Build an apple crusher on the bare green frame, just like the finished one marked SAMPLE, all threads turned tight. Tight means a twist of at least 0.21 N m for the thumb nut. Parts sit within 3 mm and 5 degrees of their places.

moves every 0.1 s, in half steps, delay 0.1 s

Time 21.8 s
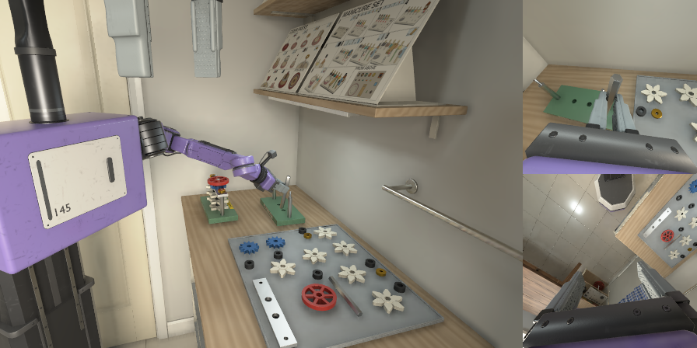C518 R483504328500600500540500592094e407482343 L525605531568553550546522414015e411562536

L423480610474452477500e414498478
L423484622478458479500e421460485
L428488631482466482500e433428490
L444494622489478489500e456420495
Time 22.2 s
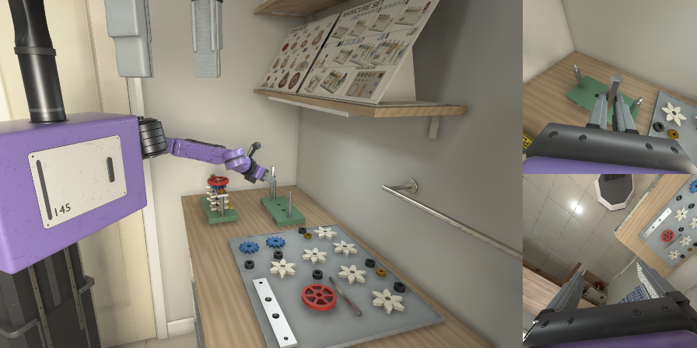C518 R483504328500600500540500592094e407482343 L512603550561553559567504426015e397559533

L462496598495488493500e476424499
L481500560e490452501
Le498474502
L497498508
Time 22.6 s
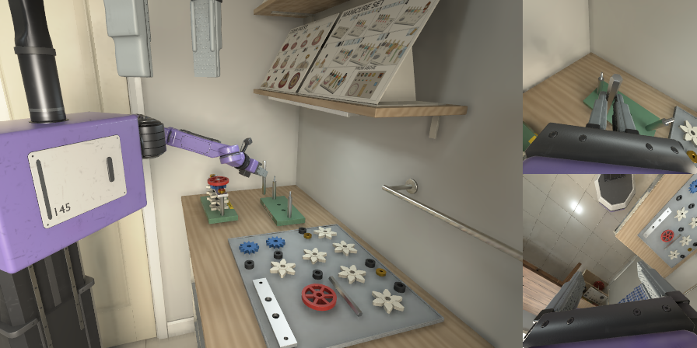C518 R483504328500600500540500592094e407482343 L507602563559553560571500430015e394549533

L498498500
hold
hold
hold
L522508503
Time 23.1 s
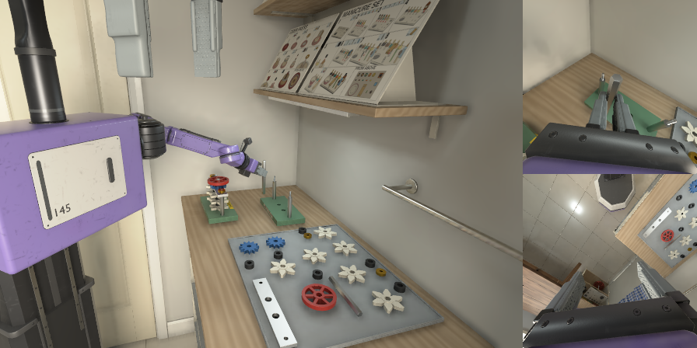C518 R483504328500600500540500592094e407482343 L507602563559553561571501430015e394549533

L543518507
L569528514
L579534517
L575538517
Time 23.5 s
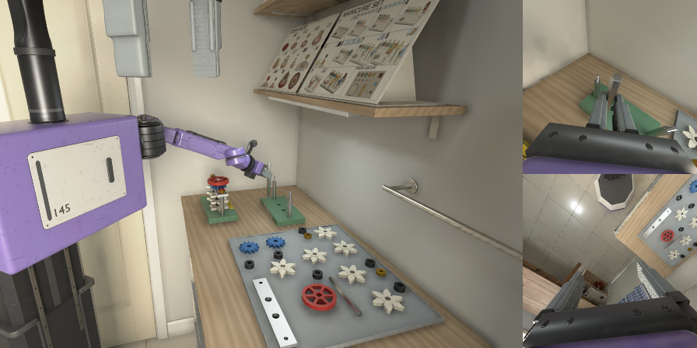C518 R483504328500600500540500592094e407482343 L516606565559553561571501430015e404552536

L559542511
L538542506
L520538502
L506528501
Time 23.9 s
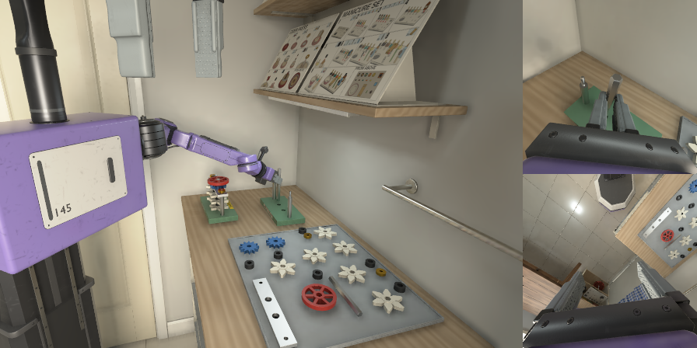C518 R483504328500600500540500592094e407482343 L524613567559553561571501430015e413555538

hold
hold
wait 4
L498496498
hold
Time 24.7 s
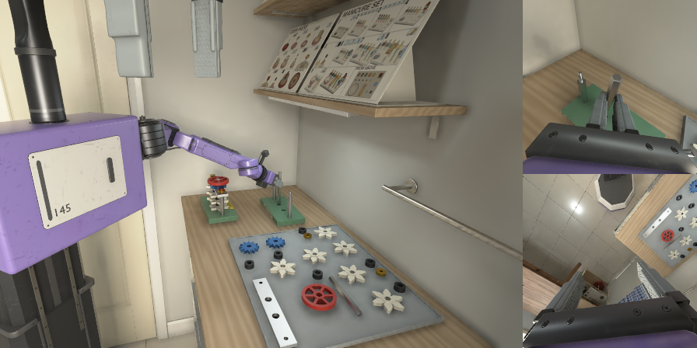C518 R483504328500600500540500592094e407482343 L524616567559553561571501430015e414555538

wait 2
L500498500
L500502500
L500508500
L500512500
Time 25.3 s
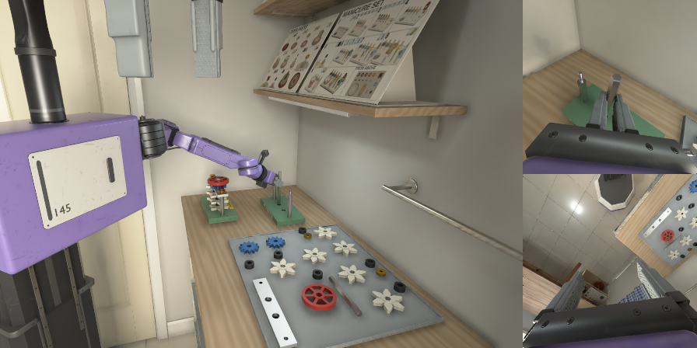C518 R483504328500600500540500592094e407482343 L524616567559553561571501430015e414555538

L500512500
L498512498
L498512498
L498512498500502500500
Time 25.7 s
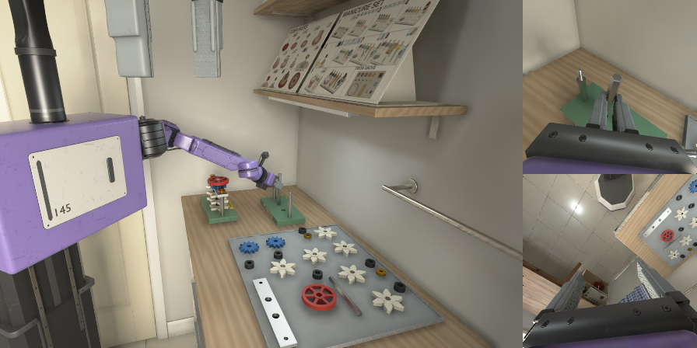C518 R483504328500600500540500592094e407482343 L524618567559553561571501430015e414556538

L500512500
L500512500
L500512498
hold
